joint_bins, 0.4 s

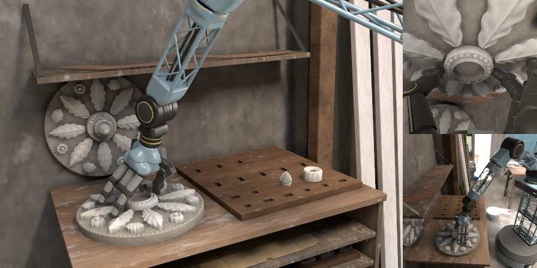R joints -14 56 -9 87 10 17 -84, 894 106 59, 34 -1 -94, 8 100 2, 95, tips 0 -63 176, 30 110 168, 0 56 178, -30 110 168. Torso joints 627. Base. Camera 36 867 541, 61 -75 -27, -78 -62 -5

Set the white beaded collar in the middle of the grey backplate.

131 127 131 128 128 129 126 162 128 124 128 128 126 130 128 133 128 128 126 129 128 128 128 128
